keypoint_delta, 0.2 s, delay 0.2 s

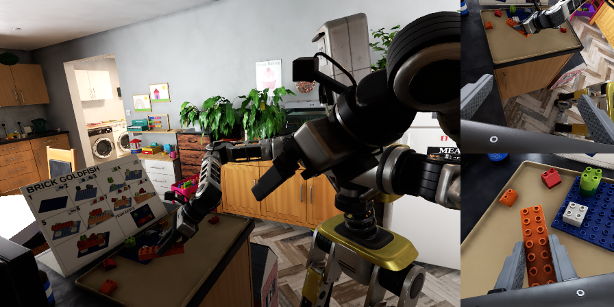R -231 430 628, -72 68 -14, -19 0 98, 30. L 81 131 338, -40 67 62, 83 -3 56, 110. Base. Camera 1413, -2 25 97, 100 7 0

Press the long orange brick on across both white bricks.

R473500559520500481520500418 L500500500 B500500500
